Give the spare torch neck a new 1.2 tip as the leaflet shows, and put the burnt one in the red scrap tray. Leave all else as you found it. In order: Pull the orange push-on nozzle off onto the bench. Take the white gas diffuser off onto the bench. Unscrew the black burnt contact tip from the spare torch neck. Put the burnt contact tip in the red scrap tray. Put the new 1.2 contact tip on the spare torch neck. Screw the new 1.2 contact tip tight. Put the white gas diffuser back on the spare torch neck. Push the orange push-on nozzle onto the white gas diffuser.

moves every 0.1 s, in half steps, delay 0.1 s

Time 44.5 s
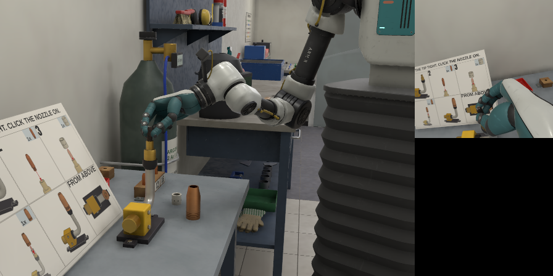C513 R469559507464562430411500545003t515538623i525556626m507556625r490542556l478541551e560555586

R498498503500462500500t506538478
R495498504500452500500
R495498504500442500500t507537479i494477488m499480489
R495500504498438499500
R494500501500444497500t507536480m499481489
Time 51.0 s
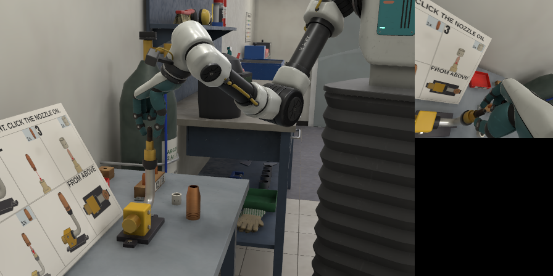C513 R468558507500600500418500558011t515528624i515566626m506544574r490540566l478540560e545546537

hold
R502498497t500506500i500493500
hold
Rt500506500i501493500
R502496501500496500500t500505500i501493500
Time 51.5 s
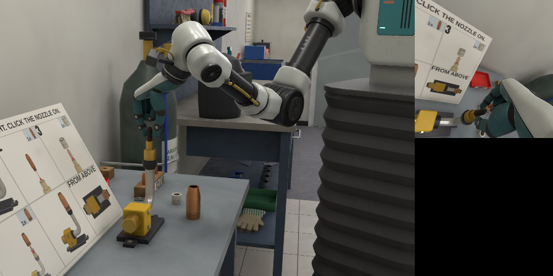C513 R468558506500600500418500558004t515533625i515560626m506543575r490540566l478540560e545546536

R503496500500482500500t500505500i500498499
R503496500500464500500t500501499i500496498
R504498501500440500500t500506498i501492497m500500498r500501499l501500499
R502496501500422500500t500509497i502487496m500500497r500500497l501500497
R502496501499408502500t501511496i503485495
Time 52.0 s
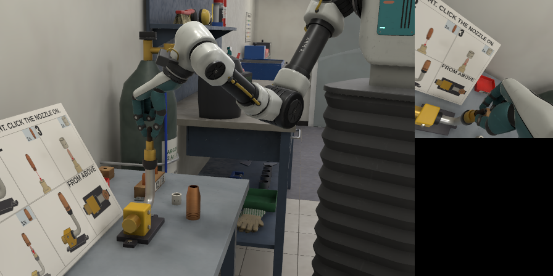C513 R468558506501600500404501529000t515536624i516558626m506544574r490540565l479540559e546549545

R503496500499400502500m500500497r500500497
R503496500499396502500t501512496i502487496m500500497r500500497l501500498
R503494500500396500500m500500497l501500498
R504494498498394499500m500500497r500500497l500500498
R504496498498394499500m500500497r500500497l500500498
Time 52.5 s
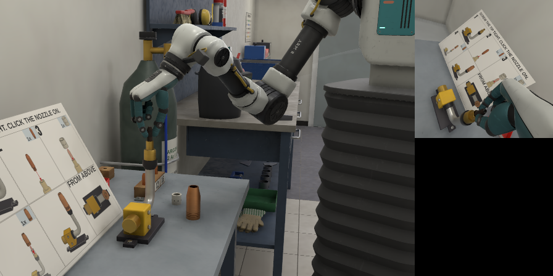C513 R468558506500600501417500444000t516536624i516557626m506544569r490540561l479540555e535546574

R504496501498396499500
R504496501498398499500m500500497r500501498l500501498
R503496500498396499500
R503496500500398497500
R503496500500402497500m500501498r500501498l500501498
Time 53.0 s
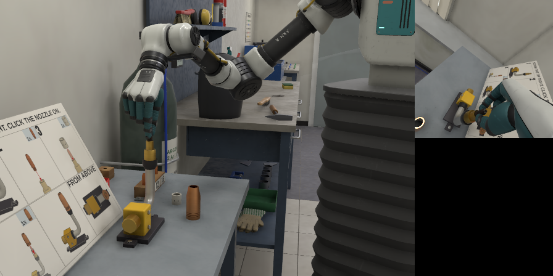C513 R468558506499600501495501400000t515536624i516557626m506544565r490541558l478541553e522532580

R503496500498410499500
R503496500498428499500
R503494500500448500500m500500499r499502499
R504494501500472500500
R504496501
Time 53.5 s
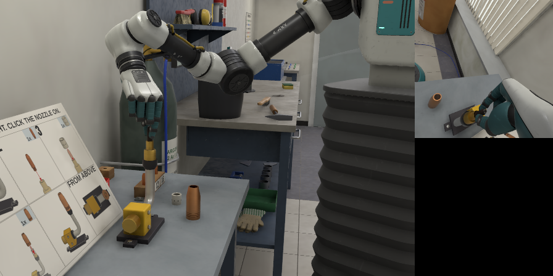C513 R468558506500600500556500417001t516535624i516557626m506545563r490542556l478542551e517528565

R504496501500498500500
hold
hold
R503496500t500509498i501491497
R501494498502506501500t500503499i500497499
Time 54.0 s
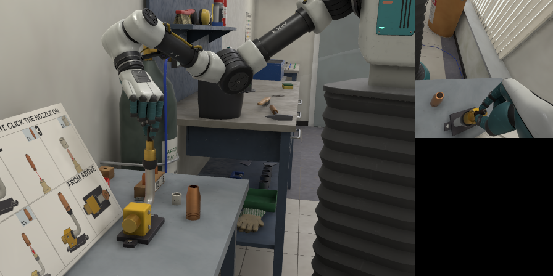C513 R468558506500600500557500418001t515535624i516557626m506545563r490543556l478542551e516528565

R503496500502534501500t500499500i500501500
R502496501500566500500t500497500i500503500
R502496501499588502500t500496500i499505500
R502496501499598502500t500495499i499507499m500498503r500498504l500499504
R504496501500602500500t500499499i499505499m500498505r500499504l500499503
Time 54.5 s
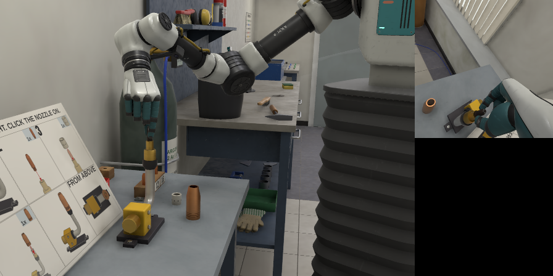C513 R468558506500600501513501401007t515531625i515560626m506545563r490543556l478542551e521532580

R506496499500602500500i500502500m500499507r500498507l501498506
R505498496499604502500t500501500l501500503
R502498497499606502500m500500503r500500504l500500503
R501498498500606500500m500500502r500500502l500500502
R503498500503606500500m500500502r500500502
